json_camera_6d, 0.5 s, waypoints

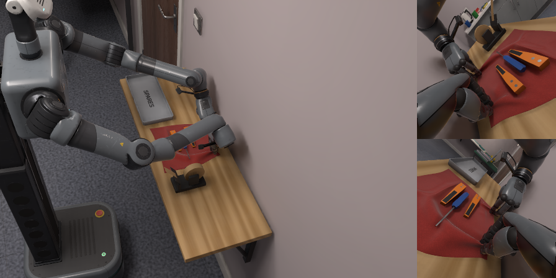R 23 44 1814, 0 65 76, -18 -75 64, 0, tips 15 38 125, 24 51 125, 6 51 125, -14 43 56. L -15 -55 1900, 7 63 78, -32 -72 61, 0, tips 16 -37 124, 24 -50 125, 6 -48 125, -14 -43 56. Base. Camera 2254, 7 -67 -74
{"right": {"position": [0.023, 0.044, 1.814], "rotation": [-0.983, 0.136, -0.119, -0.181, -0.746, 0.641], "gripper": 0.000, "thumb": [0.015, 0.038, 0.125], "index": [0.024, 0.051, 0.125], "middle": [0.006, 0.051, 0.125], "ring": [-0.014, 0.043, 0.056]}, "left": {"position": [-0.015, -0.055, 1.900], "rotation": [-0.945, 0.292, -0.146, -0.318, -0.723, 0.613], "gripper": 0.000, "thumb": [0.016, -0.037, 0.124], "index": [0.024, -0.050, 0.125], "middle": [0.006, -0.048, 0.125], "ring": [-0.014, -0.043, 0.056]}, "base": [0.000, 0.000, 0.000]}

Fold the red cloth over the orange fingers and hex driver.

{"right": {"position": [-0.027, 0.030, 1.774], "rotation": [-0.962, 0.269, 0.048, -0.182, -0.762, 0.622], "gripper": 0.000, "thumb": [0.019, 0.060, 0.118], "index": [0.023, 0.039, 0.120], "middle": [0.006, 0.043, 0.120], "ring": [-0.013, 0.042, 0.057]}, "left": {"position": [-0.067, -0.071, 1.859], "rotation": [-0.925, 0.378, -0.036, -0.319, -0.721, 0.615], "gripper": 0.000, "thumb": [0.018, -0.055, 0.118], "index": [0.023, -0.040, 0.121], "middle": [0.006, -0.040, 0.120], "ring": [-0.013, -0.042, 0.057]}, "base": [0.000, 0.000, 0.000]}
